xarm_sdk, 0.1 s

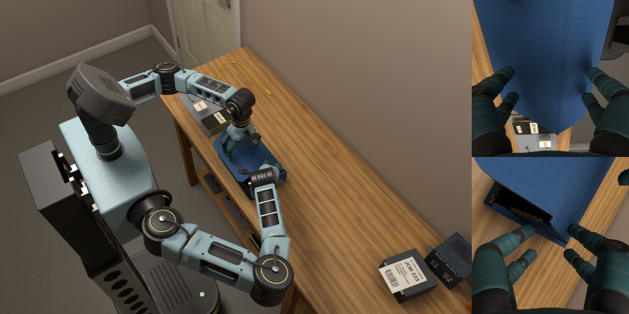R 476 -115 109, 41 42 -81, 65 49 58, 38, tips 18 -26 131, 19 28 131, -19 26 131, -19 -26 131. L 447 15 148, -3 -1 -100, -100 2 3, 86, tips 19 51 131, 19 -51 131, -19 -51 131, -19 51 131. Base. Camera 26 -693 1252, 28 50 -82, 85 -53 -3
right.set_servo_cartesian([475.5, -115.5, 108.9, 144.3, -4.3, 130.1])
right.set_gripper_position(289)
right.move_thumb(18.4, -26.1, 131.3)
right.move_index(18.6, 28.1, 131.1)
right.move_middle(-18.6, 25.7, 131.3)
right.move_ring(-18.6, -26.2, 130.9)
left.set_servo_cartesian([446.6, 14.8, 147.6, 178.5, -0.3, -90.9])
left.set_gripper_position(657)
left.move_thumb(18.7, 51.2, 130.9)
left.move_index(18.6, -51.3, 131.1)
left.move_middle(-18.6, -51.1, 130.9)
left.move_ring(-18.6, 51.1, 130.9)
base.move(0.0, 0.0, 0.0)

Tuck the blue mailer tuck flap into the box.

right.set_servo_cartesian([475.4, -115.2, 108.9, 144.3, -4.2, 130.1])
right.set_gripper_position(275)
right.move_thumb(18.4, -26.5, 131.5)
right.move_index(18.6, 26.9, 131.7)
right.move_middle(-18.6, 26.1, 131.4)
right.move_ring(-18.6, -26.3, 131.6)
left.set_servo_cartesian([446.2, 6.6, 142.1, 177.4, 0.1, -89.9])
left.set_gripper_position(653)
left.move_thumb(18.7, 51.7, 130.8)
left.move_index(18.6, -50.9, 131.0)
left.move_middle(-18.6, -51.3, 130.7)
left.move_ring(-18.6, 51.3, 130.7)
